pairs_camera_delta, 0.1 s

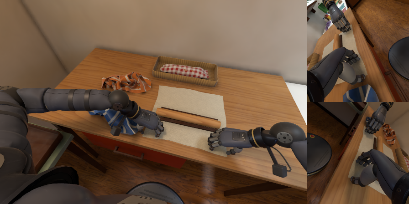R 275 198 545, -1 62 79, -94 -27 20, 50, tips 15 14 124, 21 79 125, 4 79 125, -13 80 122, -27 81 109. L -17 139 590, 1 62 79, -99 -12 11, 50, tips 15 -15 124, 21 -79 125, 4 -79 125, -13 -80 122, -28 -82 109. Base. Head 15 52. Camera 1408, 0 -62 -79

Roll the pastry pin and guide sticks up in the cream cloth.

R: position x=+0 y=+1 z=+1 grip=-1 thumb thumb_x=+0 thumb_y=+0 thumb_z=+0 index index_x=+0 index_y=+0 index_z=+0 middle middle_x=+0 middle_y=-1 middle_z=+0 ring ring_x=+0 ring_y=+0 ring_z=+0 little little_x=+0 little_y=+0 little_z=+0 | L: position x=+0 y=+1 z=+2 grip=-1 thumb thumb_x=+0 thumb_y=+0 thumb_z=+0 index index_x=+0 index_y=+0 index_z=+0 middle middle_x=+0 middle_y=+0 middle_z=+0 ring ring_x=+0 ring_y=+0 ring_z=+0 little little_x=+0 little_y=-1 little_z=+0 | base forward=+0 left=+0 turn_left=+0.0
